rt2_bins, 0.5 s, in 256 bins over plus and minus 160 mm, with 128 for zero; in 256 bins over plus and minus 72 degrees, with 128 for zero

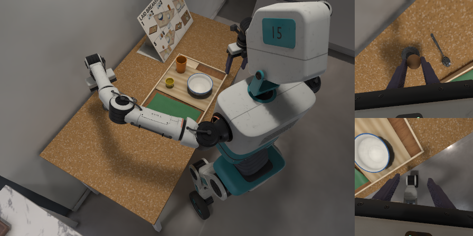R 350 -159 164, 0 0 -100, -15 -99 0, 80. L 567 460 73, 0 0 -100, 4 -100 0, 39. Base. Camera -221 526 1116, 42 -26 -87, -50 -87 2

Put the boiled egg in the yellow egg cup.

0 128 128 128 128 128 128 96 114 43 153 128 128 134 183 128 128 128
